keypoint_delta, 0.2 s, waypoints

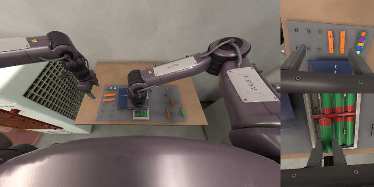R -10 561 217, 0 100 0, 100 0 -1, 17. L -268 467 308, 0 100 0, 2 0 100, 80. Base. Head 0 58. Camera 625, 0 85 53, 100 0 0

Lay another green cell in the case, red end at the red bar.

R484505495503500501493500501 L500501500 B500500500
